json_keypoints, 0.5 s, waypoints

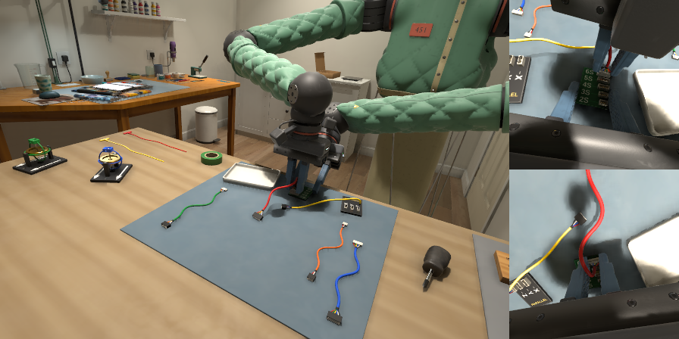R 807 -125 29, 4 -1 -100, 5 -100 1, 16. L 761 -118 15, 77 6 -64, 7 -100 0, 44. Camera 1342 119 338, -75 -50 -43, -58 81 6
{"right": {"points": [802.4, -124.2, 148.5, 806.0, -107.2, 28.5, 807.9, -142.6, 28.8]}, "left": {"points": [668.8, -124.8, 91.7, 763.4, -150.0, 15.4, 758.8, -86.3, 15.3]}}

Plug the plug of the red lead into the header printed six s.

{"right": {"points": [802.0, -124.5, 139.3, 805.8, -115.2, 19.3, 806.8, -135.1, 19.4]}, "left": {"points": [670.2, -124.3, 88.4, 763.5, -145.1, 11.0, 759.8, -91.1, 10.9]}}
